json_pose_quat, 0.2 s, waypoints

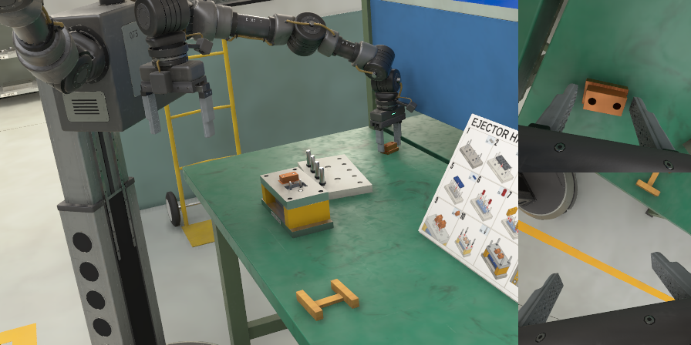R 411 -389 1221, 0 0 -100, 99 -13 0, 110. L 577 582 843, 0 0 -100, -51 -86 0, 66. Base. Camera 1012 -1415 1568, -38 85 -36, 92 36 -11
{"right": {"position": [0.411, -0.389, 1.221], "rotation": [0.001, -0.751, -0.660, -0.002], "gripper": 0.110}, "left": {"position": [0.577, 0.582, 0.843], "rotation": [0.002, -0.964, 0.265, -0.001], "gripper": 0.066}, "base": [0.000, 0.000, 0.000]}

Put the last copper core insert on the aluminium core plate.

{"left": {"gripper": 0.036}}
